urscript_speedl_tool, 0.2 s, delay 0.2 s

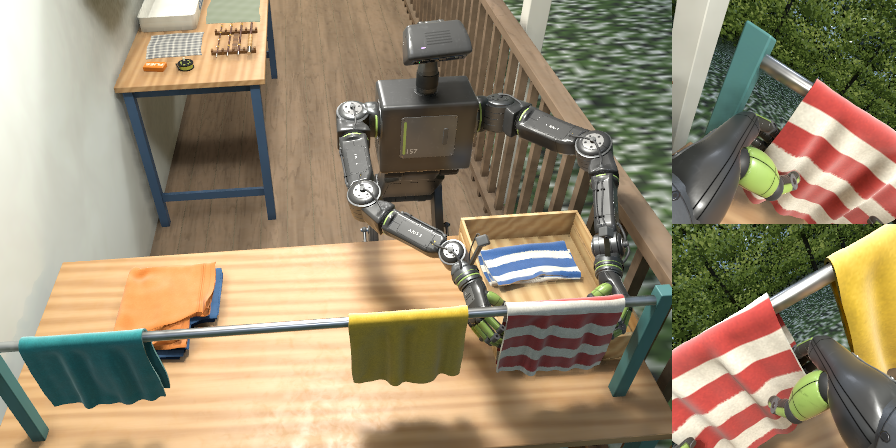R 366 1076 854, 80 38 -46, -46 -11 -88, 35, tips 15 22 125, 21 72 126, 4 72 126, -12 73 121, -28 74 109. L 541 1075 866, -74 34 -58, -58 10 81, 35, tips 15 -22 124, 21 -72 125, 4 -72 125, -12 -72 121, -28 -74 109. Base. Camera 2119, -2 66 75, 100 3 0

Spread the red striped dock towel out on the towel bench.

speedl(in_tool([0.000, 0.000, 0.000, 0.00, 0.00, 0.00]), a=5) # right
rq_move(161) # right
set_thumb([0.000, 0.000, 0.000]) # right
set_index([0.000, 0.000, 0.000]) # right
set_middle([0.000, 0.000, 0.000]) # right
set_ring([0.000, 0.000, 0.000]) # right
set_little([0.000, 0.000, 0.000]) # right
speedl(in_tool([0.000, 0.000, 0.000, 0.00, 0.00, 0.00]), a=5) # left
rq_move(163) # left
set_thumb([0.000, 0.000, 0.000]) # left
set_index([0.000, 0.000, 0.000]) # left
set_middle([0.000, 0.000, 0.000]) # left
set_ring([0.000, 0.000, 0.000]) # left
set_little([0.000, 0.000, 0.000]) # left
set_base([-0.001, 0.000, 0.00])
